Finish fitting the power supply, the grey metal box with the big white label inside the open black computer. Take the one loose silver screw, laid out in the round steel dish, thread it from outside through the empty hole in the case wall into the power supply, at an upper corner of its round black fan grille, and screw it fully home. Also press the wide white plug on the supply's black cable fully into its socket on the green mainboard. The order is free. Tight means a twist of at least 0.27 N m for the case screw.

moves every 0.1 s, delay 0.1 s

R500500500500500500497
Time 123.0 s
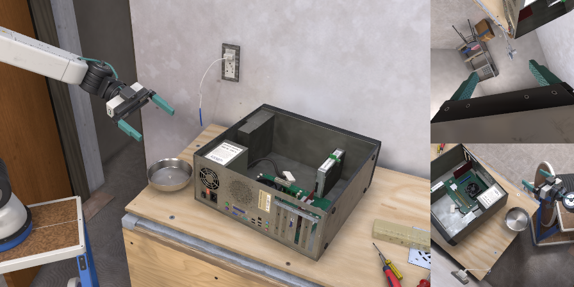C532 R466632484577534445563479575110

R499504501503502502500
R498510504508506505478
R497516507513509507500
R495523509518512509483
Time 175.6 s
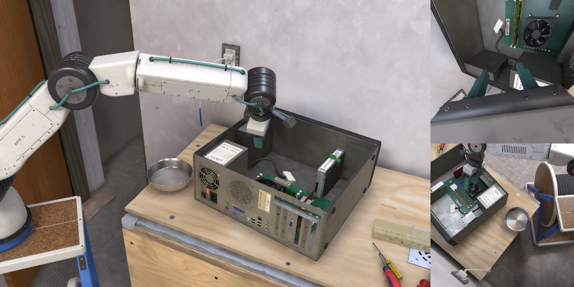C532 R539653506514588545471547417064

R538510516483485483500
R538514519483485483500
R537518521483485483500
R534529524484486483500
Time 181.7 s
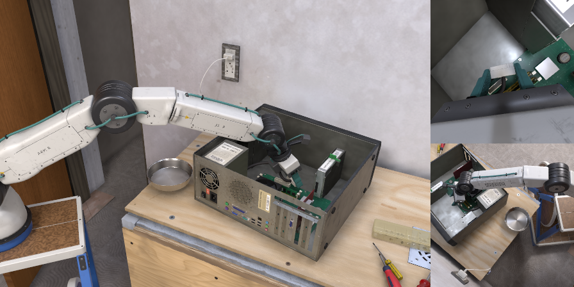C532 R567700513543588518539500408051

hold
R500501499
R499502499
R499504499
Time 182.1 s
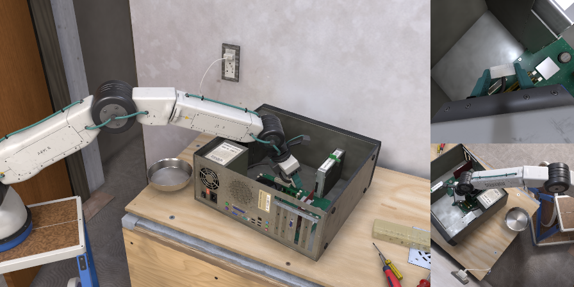C532 R567700513543588518539500408051

R498506498
R497507498
R496509498
R495510497
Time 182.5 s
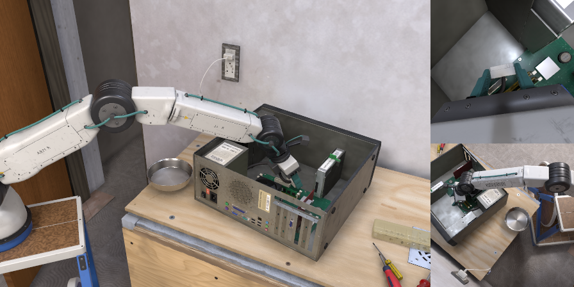C532 R567700513544588519539500408052

R496510497
R496509498499500502507
R497509498
hold
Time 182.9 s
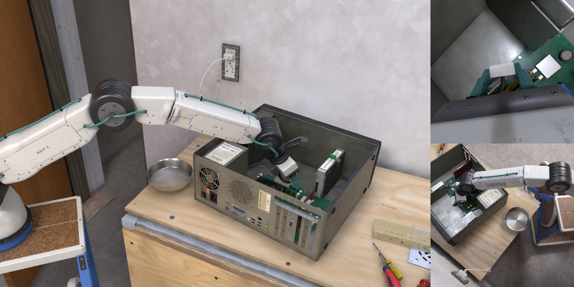C532 R566701513544588518539500408053

R498508498500499502500
hold
hold
R499503499
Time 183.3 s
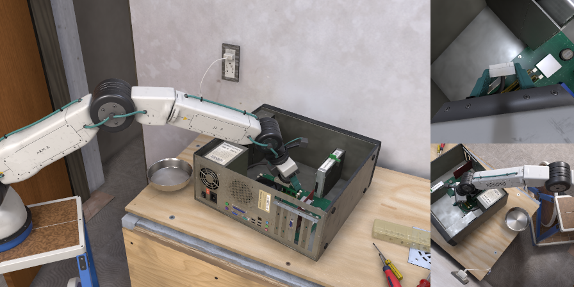C532 R566702513544588519539500408052

R500499500
R502497504498500503500
R503495509498500504500
R504495514498500505507
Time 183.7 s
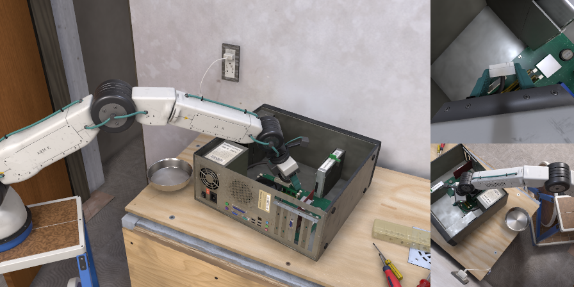C532 R566701513542589518539500408052

R506496518498500505500
R506501521498500505500
R505505519498501505500
R503509514498501504500
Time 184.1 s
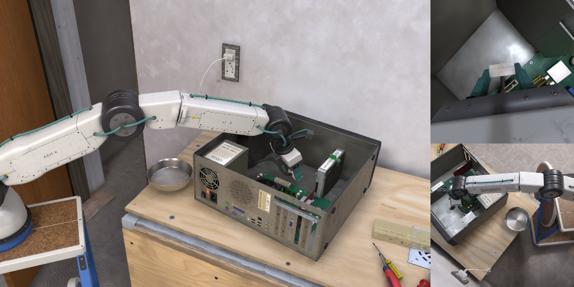C532 R569700521535593514539500408052

R502511508499500503500
R501509503500500502500
R501507501
R501503500
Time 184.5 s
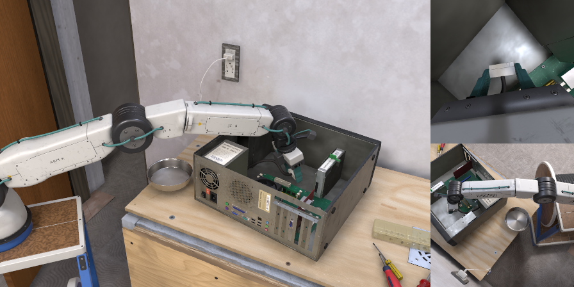C532 R569704525530595512538500408052

R501502500500500500512
hold
hold
hold
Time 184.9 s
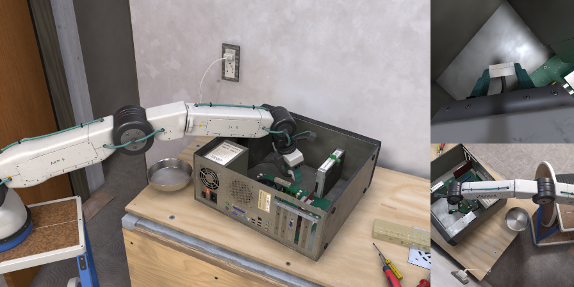C532 R569705525530595512538500408052

R500499500
R500496500501500497500
R499493499503500493500
R497492498504500491500
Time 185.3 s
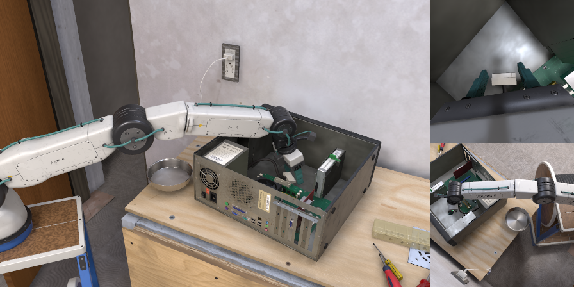C532 R570705525531594513538500408064

R496494498504500491500
R496495499504500491500
R497495499503500491500
R498497499502500493500
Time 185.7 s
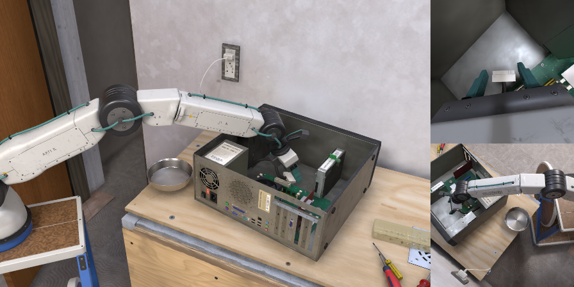C532 R568702525544588518538500408064

R500499499502500496500
R500500500501500498500
hold
hold
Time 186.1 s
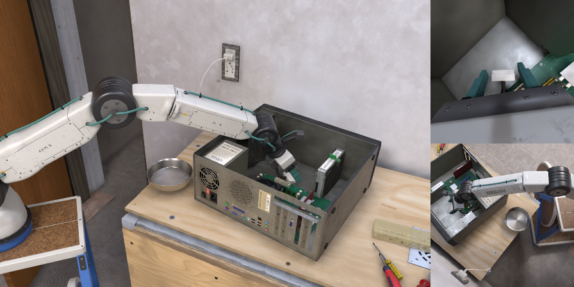C532 R568702524550584521538500408064

hold
hold
R499499501500503502497
R499498502499505504495
R498498501498506505500
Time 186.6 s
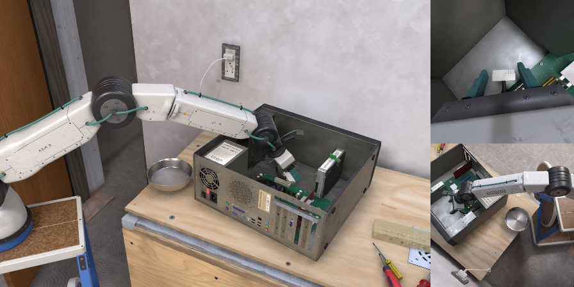C532 R568701525549585519536500407064

R497499499498507505500
R497502498498507505500
R497506498498506506500
R498508498499504504500
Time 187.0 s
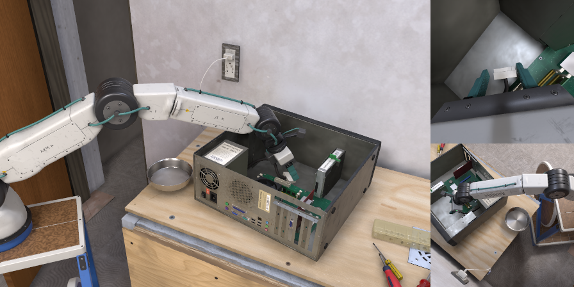C532 R567701525545589513527500404059

R499507499
R499505500
hold
R498500501500499500500
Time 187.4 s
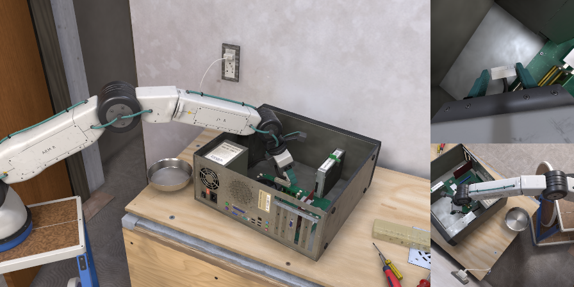C532 R566704524542590510524500403059

R497500502500498501500
R496500503
R496501503499499501500
R496500503499499501500
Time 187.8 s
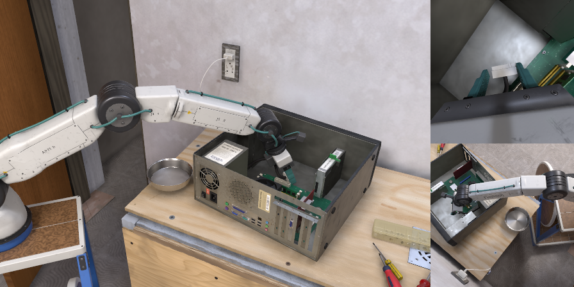C532 R565705525541591511525500403059

R496500503500498501500
R495500503500498501500
R496501503
R497500503500499501500
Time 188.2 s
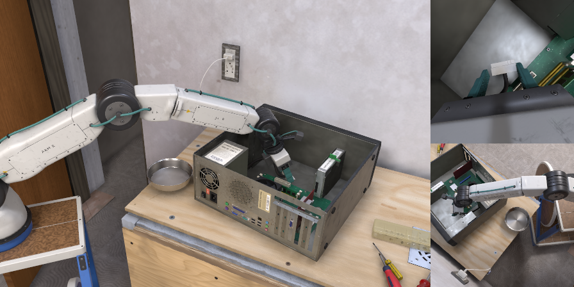C532 R563705526539591511528500404059

R498500502
hold
hold
hold
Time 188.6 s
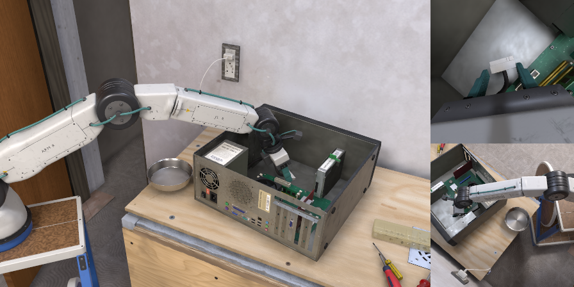C532 R562705528538592511529500404059

hold
hold
R501500498500497500500
R502500498500494500460
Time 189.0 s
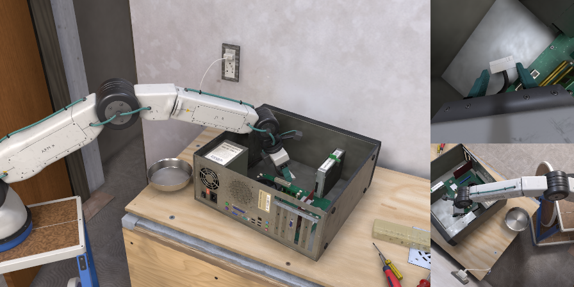C532 R562705528538592512529500404059

R501499498500495500460
R500499500500498500460
hold
hold
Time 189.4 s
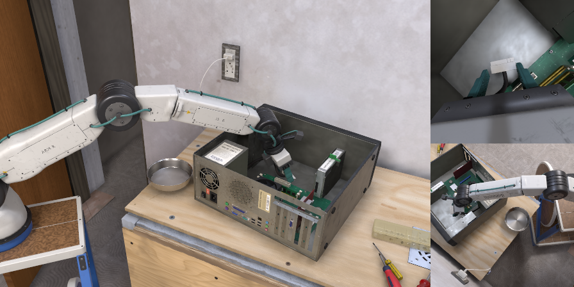C532 R563705527538592514534500406051

R499500500500500500490
R499500500500500500490
R500500500500500500490
hold
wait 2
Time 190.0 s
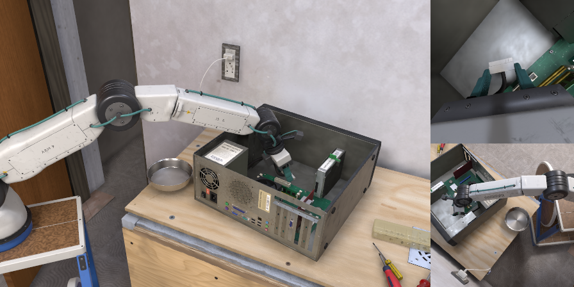C532 R563705527538592514534500406051

hold
R500495498499500501500
R501489496499500503500
R501485491498500506500
R499484486497499509500
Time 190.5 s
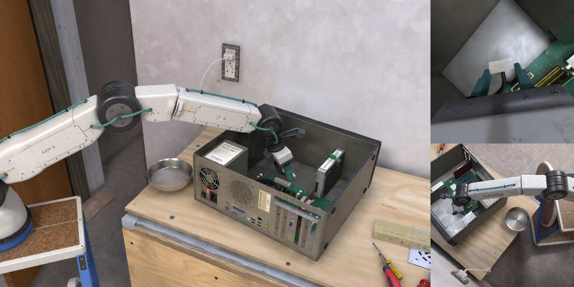C532 R563702526535593513534500406051

R496487483496494509500
R493490482495488508500
R491494482494485508500
R490495483494484508500
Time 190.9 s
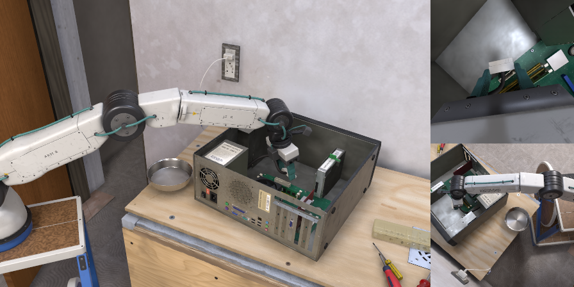C532 R561697518522597509545498411051

R489498484495483508500
R488500485495482508500
R488502487494482508500
R489505491494483508500
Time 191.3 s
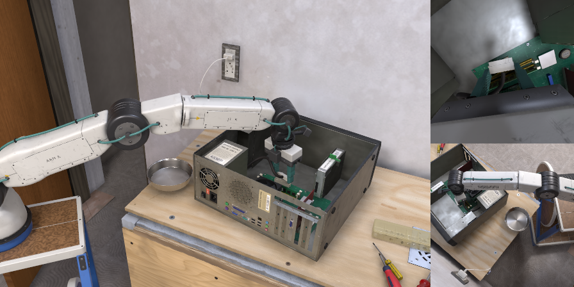C532 R557696512508600505566498425051

R491506494495485506500
R494507496497487505500
R496506498498491503500
R498508500
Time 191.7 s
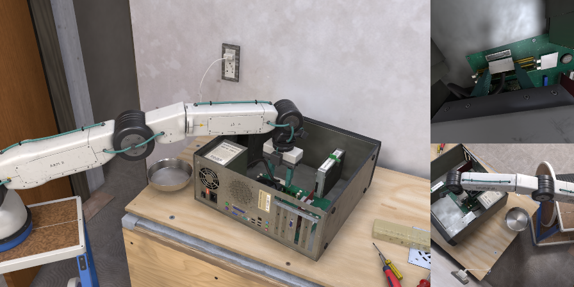C532 R554698509499600500579500439051

R499507500
R500508500
hold
hold
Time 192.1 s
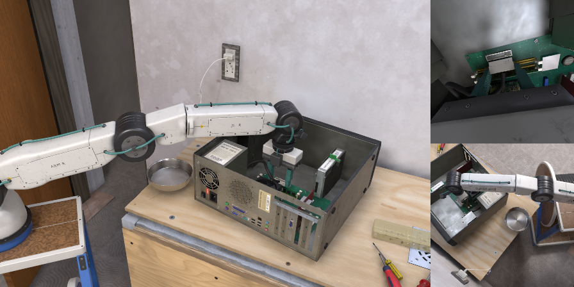C532 R554699509499600499580500440051

hold
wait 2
R499506499
R499506499500499500507
R500506500
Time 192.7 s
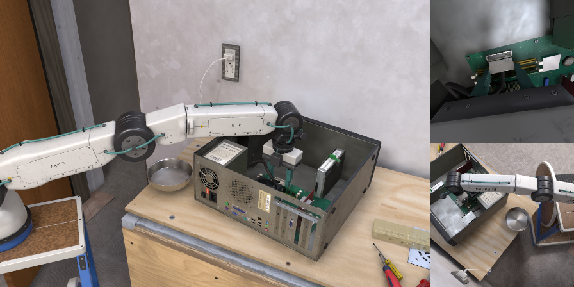C532 R554699509499600499580500440051

hold
hold
hold
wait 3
R499505499500499500509
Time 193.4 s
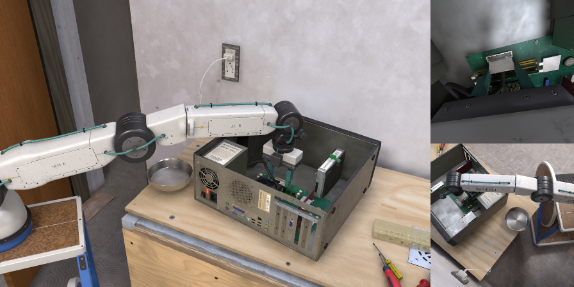C532 R554699510499600499580500440051

hold
hold
hold
hold
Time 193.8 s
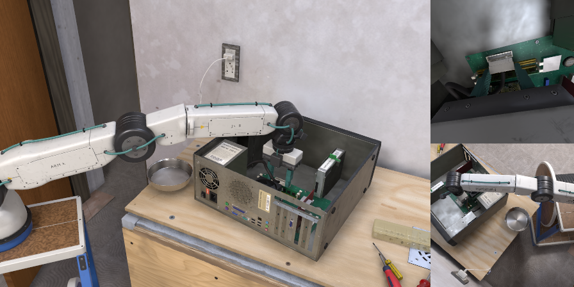C532 R554699510499600499580501440052

hold
R500505499
hold
hold
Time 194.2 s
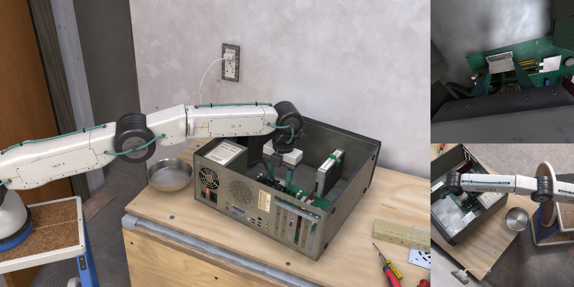C532 R554699510499600499580501440052

R499505498
R498506498500499499500
R498507498
R499507498
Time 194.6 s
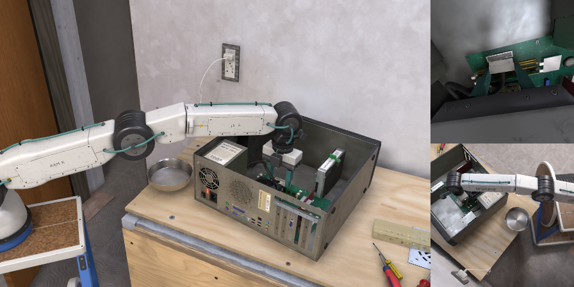C532 R554699510500600500580500440052

hold
R499507498
hold
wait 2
R499501499
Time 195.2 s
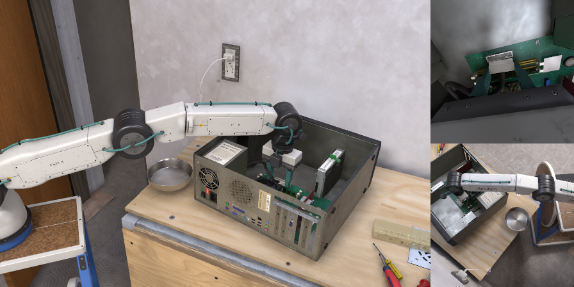C532 R554700509500600500580500440052

R499497499499499501500
R499497498
R499500498
R498503498
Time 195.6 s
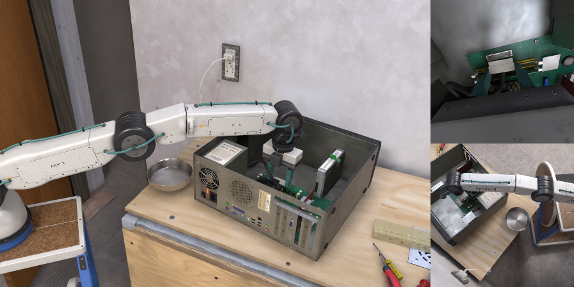C532 R554699509499600499580500440052

R499507499
R499509499
R499510499
hold
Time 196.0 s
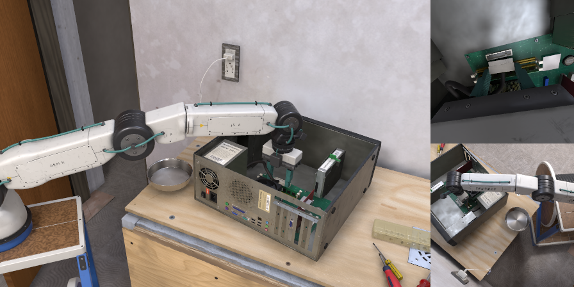C532 R553699509499600499580500440052

hold
hold
hold
hold
R500503499499500500490
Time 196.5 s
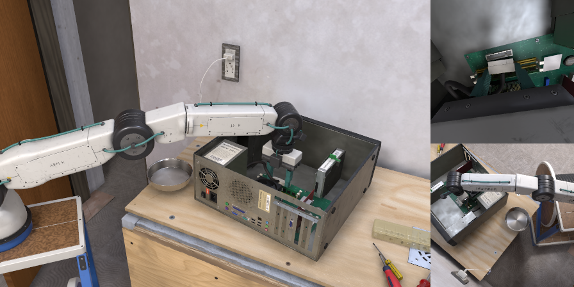C532 R553700509499600499580500440052

R500500499
R500496500500502499500
R501491502500507498500
R502488504500518497500
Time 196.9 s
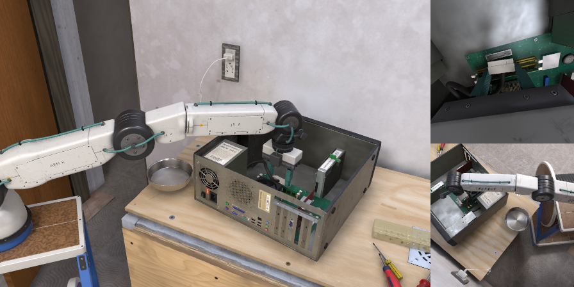C532 R554698509499600499578500437052

R502489506501529496500
R501491505502536496500
R500493504502539497500
R500496504502539498500
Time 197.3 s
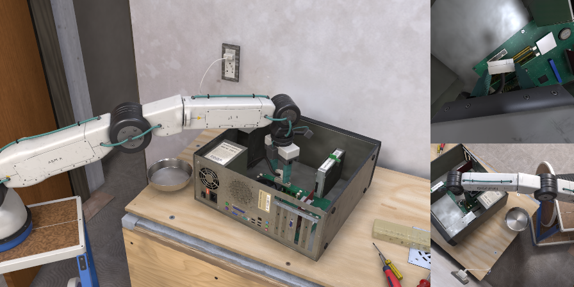C532 R555694511504600499542497409052

R500497505503539499500
R500499506504539499500
R499499506504539499500
R498499507504539500500
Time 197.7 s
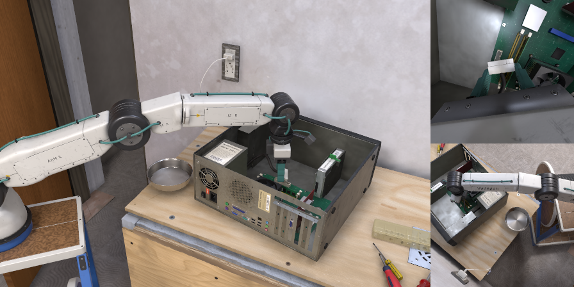C532 R555693512506600500486501401051

R499499509506539500500
R499500511508539500500
R498499511510539501500
R499500512513538502500
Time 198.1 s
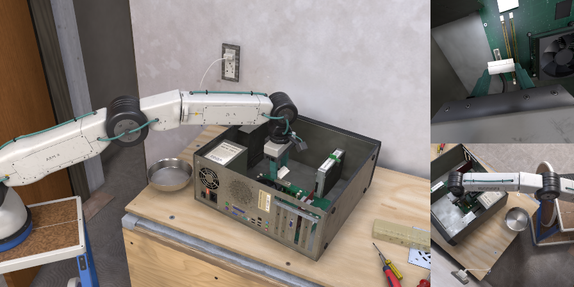C532 R554693516507600507429510430051

R499500513515538503500
R499501514517537505500
R500502515519535507500
R501505516520533509500
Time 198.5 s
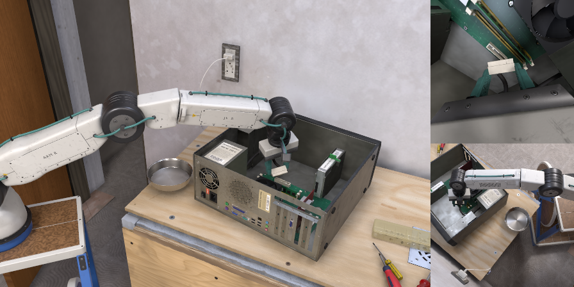C532 R554694521508596527403514479051

R501508516519530510500
R502511511514522509500
R501510506508512506500
R500509504504505503500
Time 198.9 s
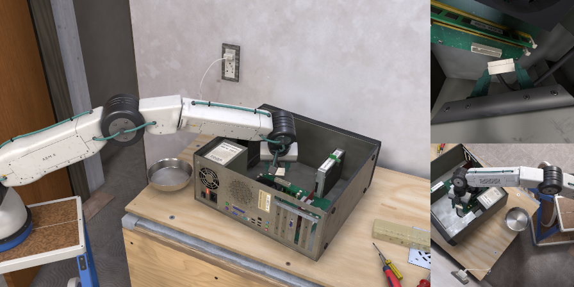C532 R554698526508590543401503512051

R500505502
R500503500500501500500
hold
hold
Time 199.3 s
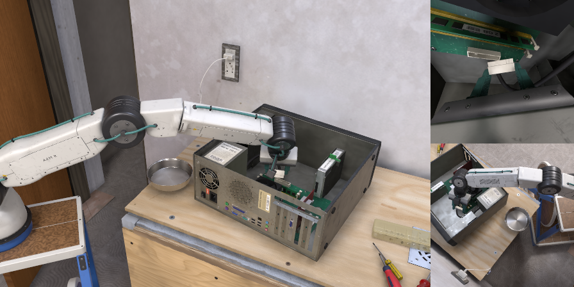C532 R554700526508589545401501515051

hold
hold
R500501500500500500506
R499503499
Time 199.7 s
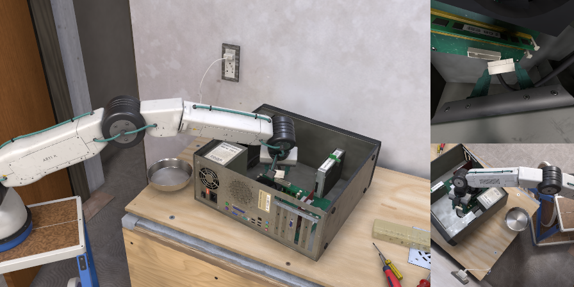C532 R554700526508589545401502515051

R499502498
R499500497
R499500496
R499500498
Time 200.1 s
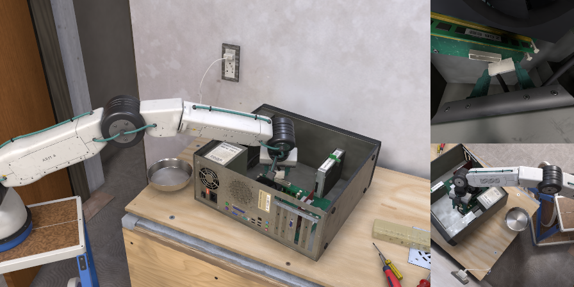C532 R554701525508589545401502514052

R499499497499501501500
R499498497
R499497497
R500496497499500500500
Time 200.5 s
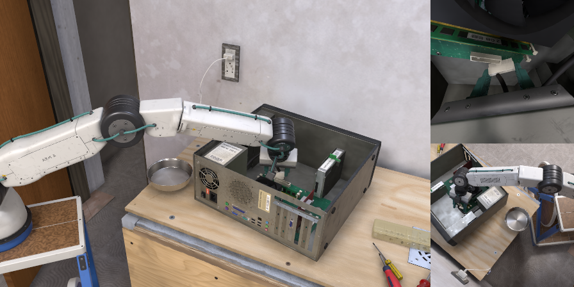C532 R554700524508589544401501515052

R500496496
R499497496
R499497495
R499497495
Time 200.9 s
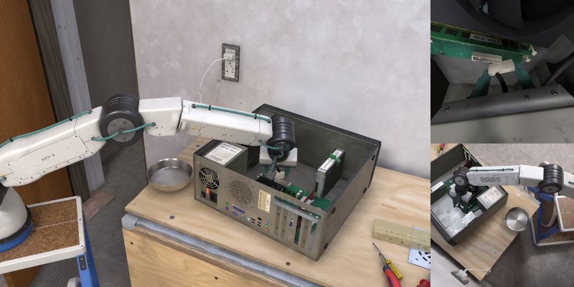C532 R554700523508589544401502515052

hold
hold
hold
R499498497499500501500
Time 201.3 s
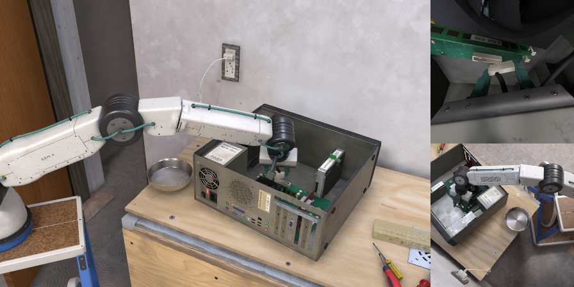C532 R554699523508589544401502515051

hold
hold
R500499497495501501500
R500500497491501502500
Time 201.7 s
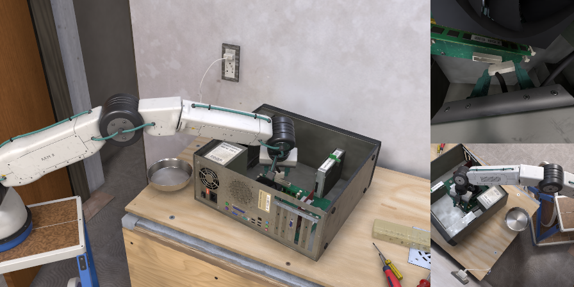C532 R554699523508590543401502515052

R500500497489501502500
R499500497487500502500
R499500497485500502500
R499500497485501502500
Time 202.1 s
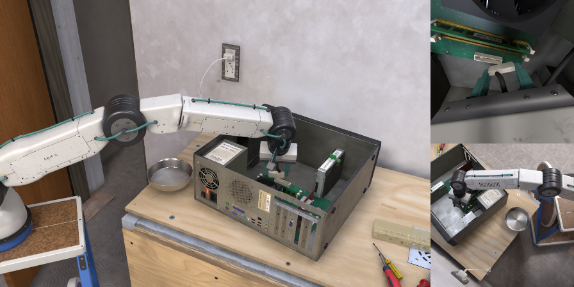C532 R554700522506597523401503515052

R499500497487501502500
R500500498490500502500
R500500498493500502500
R499500498496500501500
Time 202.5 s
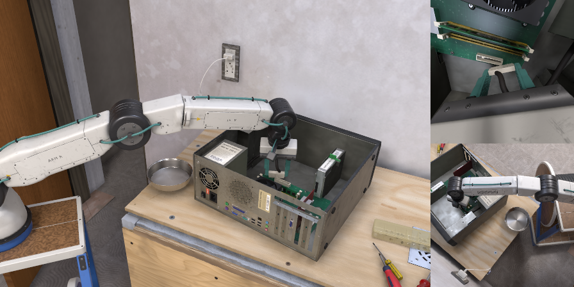C532 R554700522505599509401503515052

hold
hold
R499500499499501501500
hold
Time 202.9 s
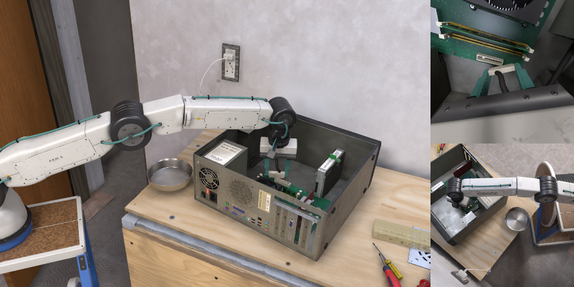C532 R554700522505600507401504515051

hold
hold
R499500499500500501490
R500500499
hold
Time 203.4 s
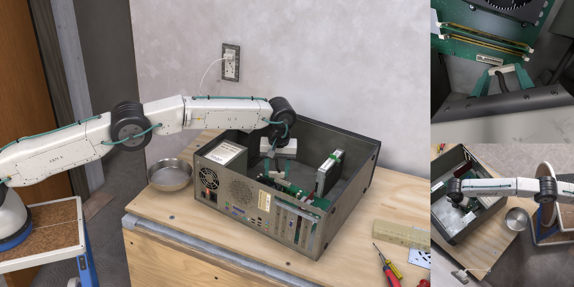C532 R554700522504600506401503515051

R499499499500499500500
R499494498499496499500
R499489497498491499500
R499486495497480499500
